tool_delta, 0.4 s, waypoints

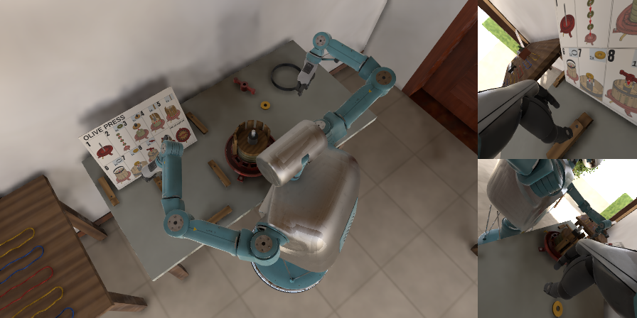R 297 1149 890, 3 100 -4, -63 -2 -78, 19, tips 15 23 125, 15 71 126, 6 43 74. L -340 1274 530, -1 100 3, 90 -1 44, 30, tips 15 -15 125, 15 -78 126, 7 -43 74. Base. Camera 2107, 1 90 43, 100 -1 0

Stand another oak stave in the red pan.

R501461505497518530501t500500500i500500500m500500500 L505501527501497481499t500500500m500500499 B500501500
